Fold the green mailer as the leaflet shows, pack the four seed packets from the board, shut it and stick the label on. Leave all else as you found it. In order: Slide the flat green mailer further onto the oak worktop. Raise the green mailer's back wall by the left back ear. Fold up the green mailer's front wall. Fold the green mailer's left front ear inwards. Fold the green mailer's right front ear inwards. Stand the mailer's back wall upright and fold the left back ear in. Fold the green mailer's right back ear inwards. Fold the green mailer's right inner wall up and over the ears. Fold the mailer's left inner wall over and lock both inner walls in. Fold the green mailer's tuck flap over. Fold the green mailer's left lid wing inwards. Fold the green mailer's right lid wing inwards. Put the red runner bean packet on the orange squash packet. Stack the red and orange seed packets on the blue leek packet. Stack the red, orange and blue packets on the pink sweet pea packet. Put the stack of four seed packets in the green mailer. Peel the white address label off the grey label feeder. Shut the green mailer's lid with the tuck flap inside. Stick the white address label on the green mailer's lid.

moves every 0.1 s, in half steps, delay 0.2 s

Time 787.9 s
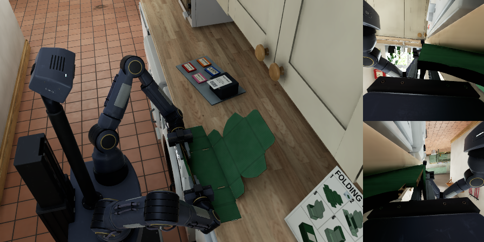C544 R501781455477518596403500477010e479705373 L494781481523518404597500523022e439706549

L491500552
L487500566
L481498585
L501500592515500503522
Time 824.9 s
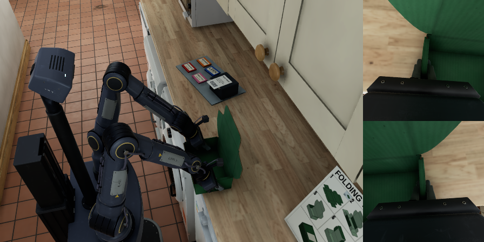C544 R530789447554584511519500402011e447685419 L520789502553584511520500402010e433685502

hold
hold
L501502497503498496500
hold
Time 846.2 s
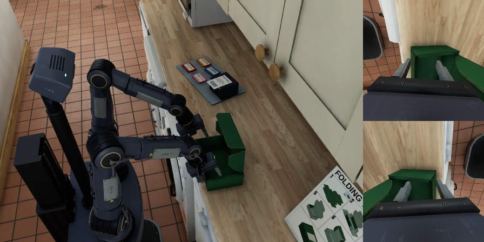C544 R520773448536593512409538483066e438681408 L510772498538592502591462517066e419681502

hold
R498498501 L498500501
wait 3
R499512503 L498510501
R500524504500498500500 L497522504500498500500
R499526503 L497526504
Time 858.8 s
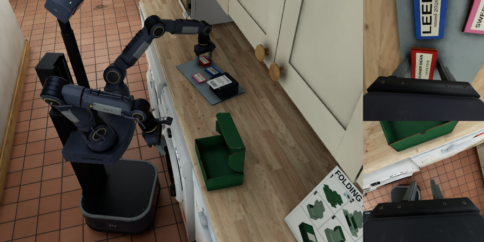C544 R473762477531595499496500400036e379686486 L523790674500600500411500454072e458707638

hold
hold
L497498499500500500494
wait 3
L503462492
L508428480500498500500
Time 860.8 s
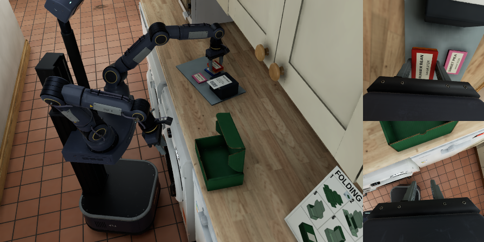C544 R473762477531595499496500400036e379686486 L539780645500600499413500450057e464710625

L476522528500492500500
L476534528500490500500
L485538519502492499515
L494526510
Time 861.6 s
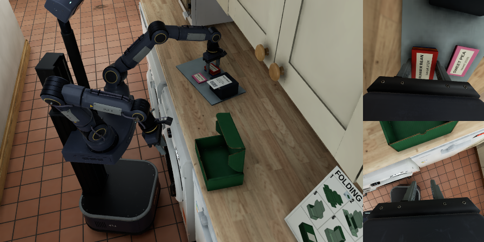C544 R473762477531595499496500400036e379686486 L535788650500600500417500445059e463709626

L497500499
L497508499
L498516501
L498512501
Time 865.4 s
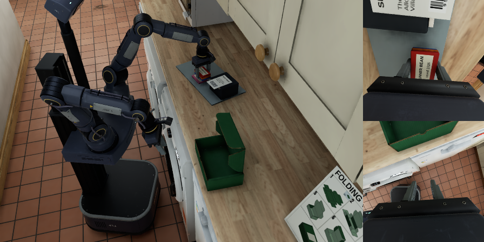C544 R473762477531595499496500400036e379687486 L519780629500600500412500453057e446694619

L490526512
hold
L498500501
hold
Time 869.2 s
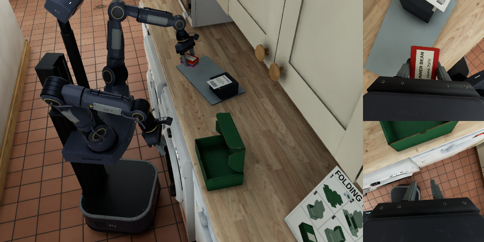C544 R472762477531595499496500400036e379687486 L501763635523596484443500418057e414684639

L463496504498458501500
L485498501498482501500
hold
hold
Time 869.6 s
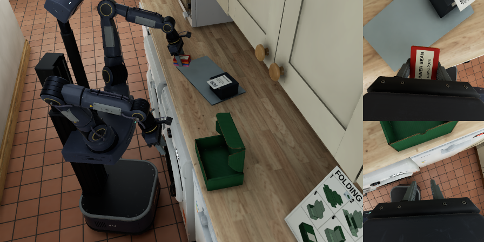C544 R472762477531595499496500400036e379687486 L492762636527596494478500402057e401685648

hold
R501498502
R511496508500504496500
R525492518500508491500
R539488531502512487500
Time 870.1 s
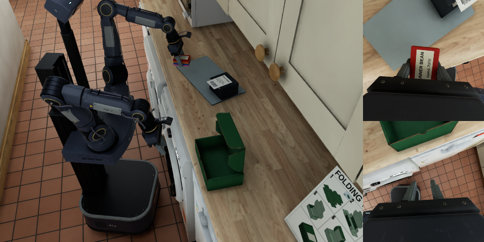C544 R473762477531595499496500400036e379686486 L492762636527596494479500402057e401685649

R552486543503516485500
R565488554506518481500
R573490570511518478500e542488528
R580494587516520475500e547492525
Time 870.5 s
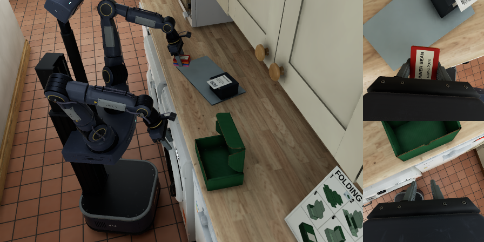C544 R481760483538592497488502401036e383685489 L492762636527596494479500402057e401685649

R585502600525522475500e555494523
R582508617533522476500e560498525
R581514631542522478500e569502523
R573520642551522480500e573508518
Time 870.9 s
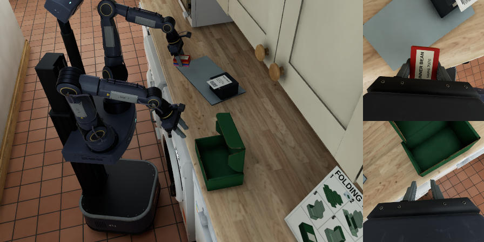C544 R497760500552585500475516405036e393683495 L492762636527596494479500402057e401685649

R564526652560522484500e576514512
R548526651566522492500e578520506
R538522654573522497500e580528501
R528514643576522503500e576532494
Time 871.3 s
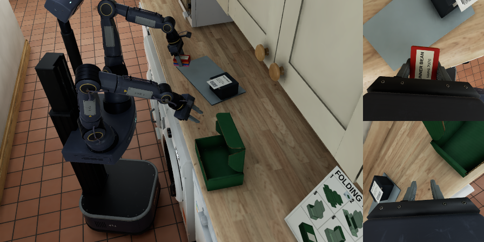C544 R513764529564575518464550421036e408684499 L492762636527596494479500402057e401685649

R519508639581522507500
R511498623583522511500
R506488605579520513500e564544475
R504480588576518516500e558544476
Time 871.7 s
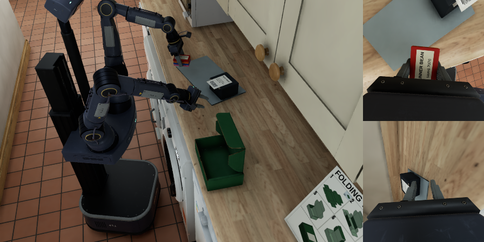C544 R520768560568559544452581465036e424690500 L492762636527596494479500402057e401685649

R502472572570516517500
R503470553560514516500
R502472538550512514500
R501476527540508511500e526528484
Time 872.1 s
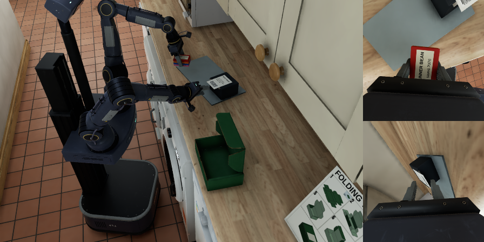C544 R521765579569539561441579517036e436699496 L492762636527596494479500402057e401685649

R499482516530506509500e518520491
R499490507518504504500
R497494504
hold
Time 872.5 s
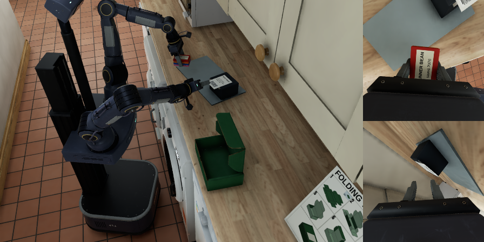C544 R522760586571526565437564543036e441704493 L492762636527596494479500402057e401685649

hold
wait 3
R496498497
hold
hold
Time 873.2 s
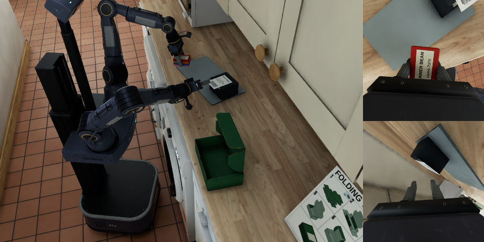C544 R522760586571524566437562546036e442705493 L492762636527596494479500402057e401685649

hold
R502512499485496476500
R505524502470492452500
R505532504462490441500
R503530505462492441500
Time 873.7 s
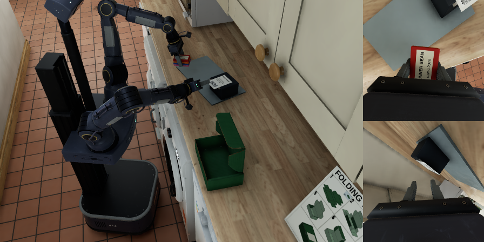C544 R522760586572522565440567543036e442705493 L492762636527596494479500402057e401685649

R504530507463492443500e532522535
R508530511464492444500e534526539
R519526519470492452500e536532538
R529522530478494462500
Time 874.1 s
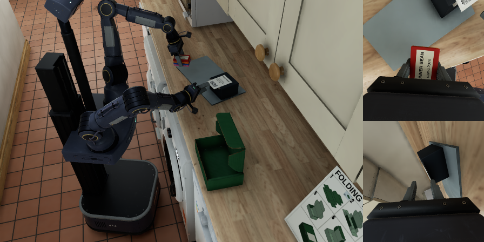C544 R524767587575509566473595517036e449710499 L492762636527596494479500402057e401685649

R537512535487498480500
R533502532496500493464
R520496521
hold
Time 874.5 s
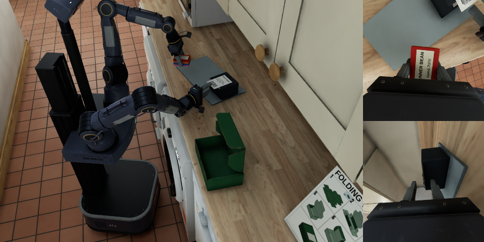C544 R530772593573500568500600500036e456717507 L492762636527596494479500402057e401685649

hold
hold
hold
hold
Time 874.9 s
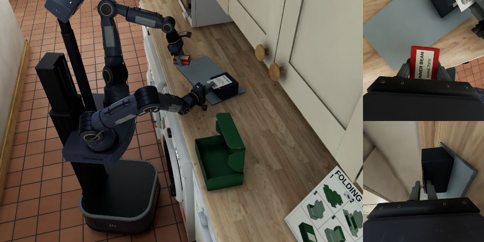C544 R532772596573500568500600500009e457718509 L492762636527596494479500402057e401685649

hold
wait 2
R497484499
R496468497
R491448491500500500500
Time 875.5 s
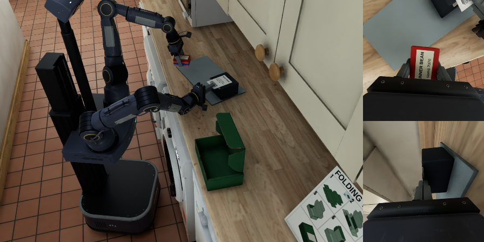C544 R532772596573500568500600500000e457718509 L492762636527596494479500402057e401685649

R479438482
R465428469
R453426455
R448446432500506500500
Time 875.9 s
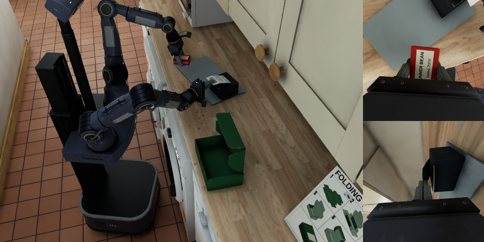C544 R531763594573500568500600500000e452712506 L492762636527596494479500402057e401685649

R448468414500512500500
R449484403500516500500e430458462
R450488397500516500500e428462466
R450490397500516500500
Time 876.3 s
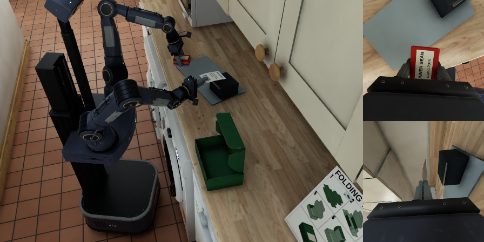C544 R521752581576500565500600500000e438701497 L492762636527596494479500402057e401685649

R449492396502518499500
R449494396501518497500
R449492396499518498500
R449492396500518500500
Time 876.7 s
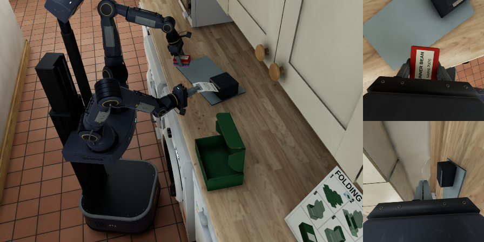C544 R511750560583500556499600500000e423693489 L492762636527596494479500402057e401685649

R448494394500518500500
R448496394500518500500
R448494394500518500500
R448494394500518500500
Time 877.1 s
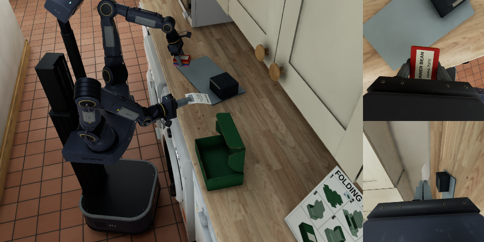C544 R500749538589500545500600500000e405688485 L492762636527596494479500402057e401685649

R450494397500516500500
R449494396500516500500
R447496395500518500500
R447494395501518497500
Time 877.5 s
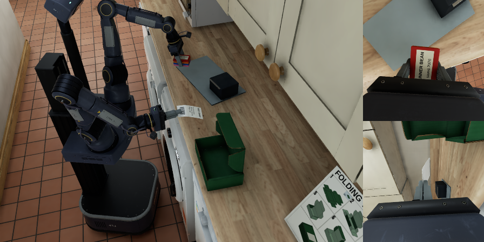C544 R490748517594500533500600500000e388685487 L492762636527596494479500402057e401685648

R446494393502518499500
R448494394500518500500
R450496402500516500500
R469498437500510500500
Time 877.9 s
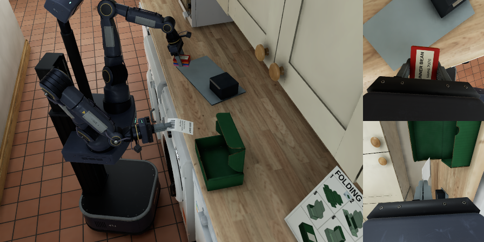C544 R479747495598500521500600500000e377684494 L492762636527596494479500402057e401685648

R489498474
hold
hold
hold
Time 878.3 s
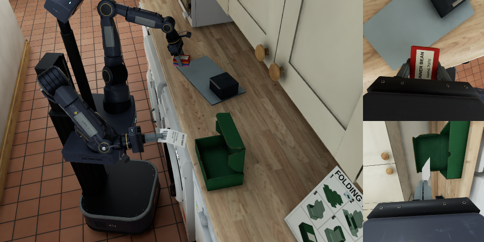C544 R472746481599500514500600500000e374683497 L492762636527596494479500402057e401685649

hold
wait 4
B500499501
B501497501
B501495502
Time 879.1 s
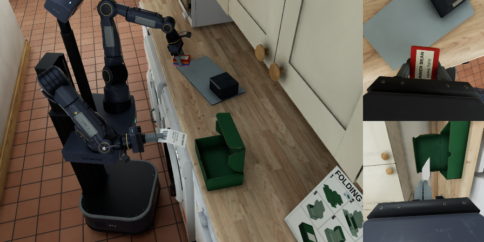C544 R473746481599500514500600500000e374683497 L492762636527596494479500402057e401685649

B501494502
B501493503
B502491503
B502490504
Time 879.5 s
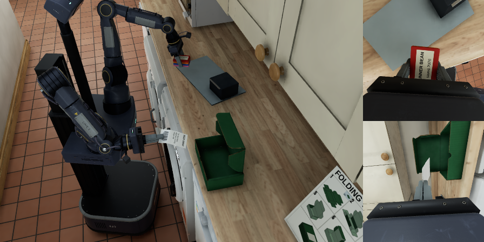C544 R473746480599500514500600500000e375683495 L492762634527596494480500402057e401685647

B502490504
B502490504
B502489504
B502489504
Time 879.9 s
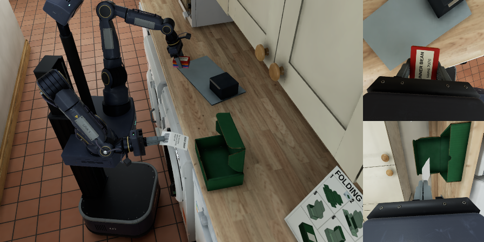C544 R474746477599500515500600500000e376683491 L491762632527596494481500402057e400685643

B502491504
B502491504
B502492503
B502493502
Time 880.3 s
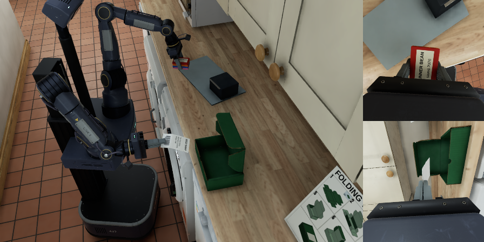C544 R476746474599500517500600500000e377683487 L491762629527596495482500402057e400685639

B501495502
B501496502
L498498501 B501497501
hold
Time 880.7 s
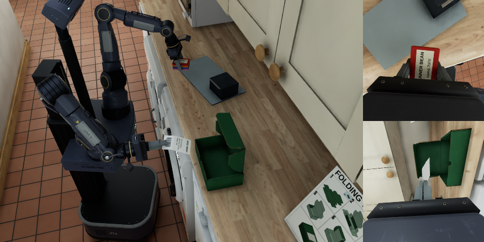C544 R477746472598500517500600500000e378683484 L491762626527596495483500402057e399685636

B500499501
B500498501
B501496501
B501494502
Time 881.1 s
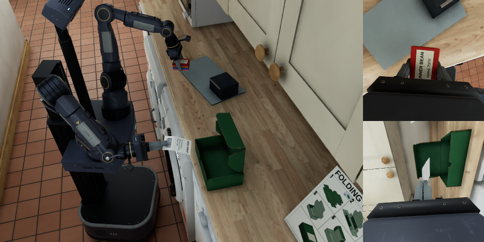C544 R477746471598500518500600500000e378683483 L491762626527596495483500401057e399685635

B501493503
B501492503
B502491503
B502490504
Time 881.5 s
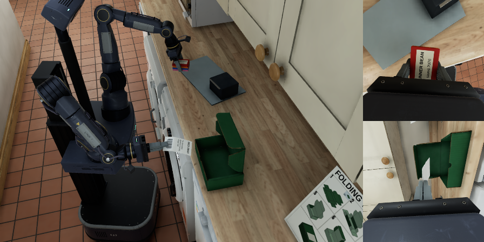C544 R478746469598500518500600500000e379683481 L491762624527596495483500401057e399685633

R500500500 B502490504
B502490504
B503490504
B502490504
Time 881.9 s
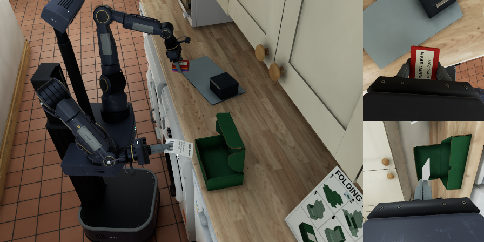C544 R479746466598500519500600500000e380683477 L490762622527596495484500401057e399685629

B502490504
B502491504
B502493503
B501494502
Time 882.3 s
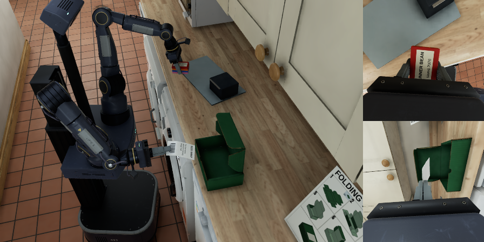C544 R481746463598500520500600500000e382683472 L490762619528596496486500401057e398685625

B501495502
B501496502
hold
hold
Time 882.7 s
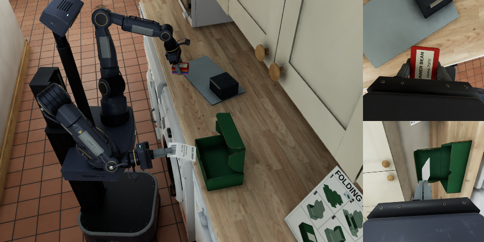C544 R482746461598500521500600500000e383683470 L490762617528596496486500401057e398685623

B500499500
B500497501
B501495502
B501493503
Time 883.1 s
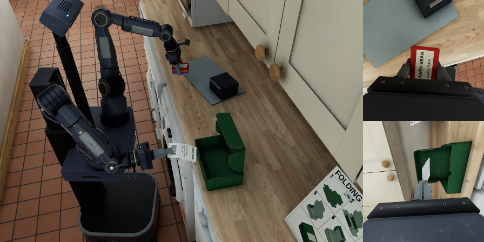C544 R482746461598500521500600500000e383683469 L490762616528596496487500401057e398685622

B502492503
B502492503
B502491503
B502490504
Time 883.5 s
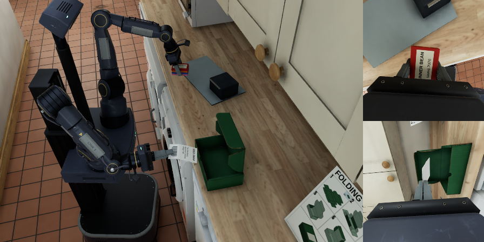C544 R483746459598500522500600500000e384683466 L490762614528596496487500401057e398685620

B502489504
B502490504
B502490504
B502490504
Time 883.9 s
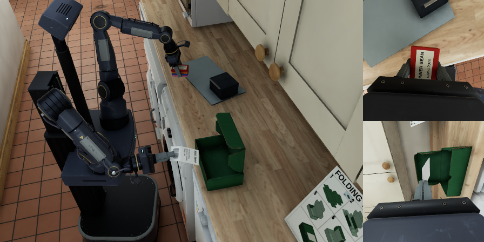C544 R485746456597500523500600500000e385683462 L490762612528596496488500401057e398685616

B502491504
B502492503
B502493503
B501494502
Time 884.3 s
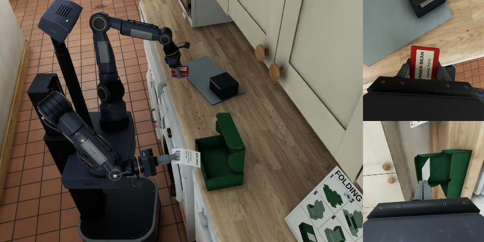C544 R486746453597500524500600500000e387683458 L489762609528596497489500401057e398685612

B501496502
B500497501
hold
B500499500
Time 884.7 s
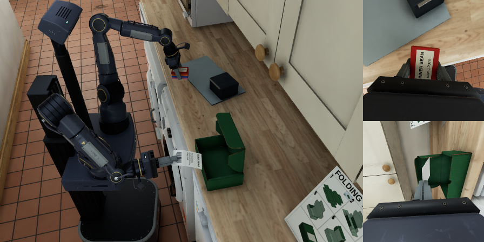C544 R487746451597500525500600500000e388683456 L489762607528596497490500400057e398685609

B501498501
B501496502
B501495502
B501493502
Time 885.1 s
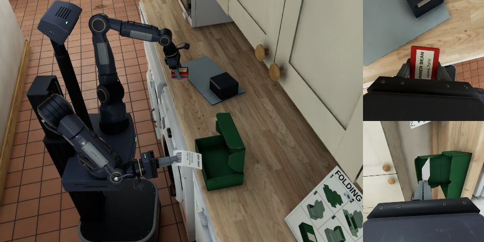C544 R488746451597500525500600500000e388683455 L489762607528596497490500400057e398685609

B502492503
B502491504
B502490504
B502489504
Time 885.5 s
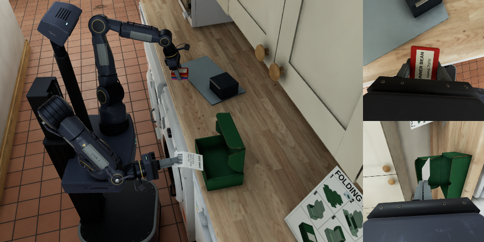C544 R489746449597500526500600500000e389683452 L489762604528596497491500400057e397685606

B502489504
B502490504
B502490504
B502491504
